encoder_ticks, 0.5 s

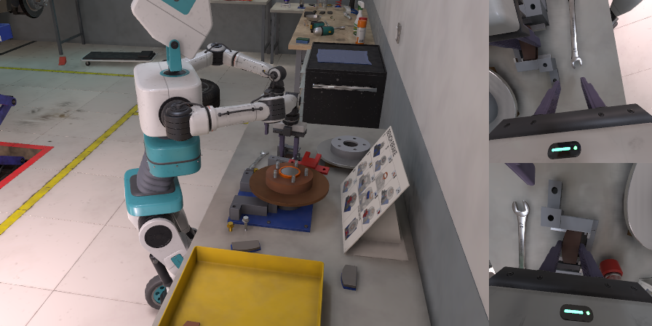R joints 91 -3 -107 58 -79 75 6, 521 41 33, 0 1 -100, 81 -59 0, 43. L joints 98 39 -105 86 -77 79 -81, 506 198 85, -6 -9 -99, -81 58 0, 52. Torso joints 356. Base. Camera -97 -1547 909, 23 85 -47, 97 -26 0
3087,2011,825,2713,1145,2906,2122,43,3161,2490,855,3030,1170,2951,1131,52,356,0,0,2048

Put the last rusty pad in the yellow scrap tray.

3165,2045,863,2798,1178,2960,2166,33,3189,2469,858,3019,1173,2974,995,74,357,0,0,2048
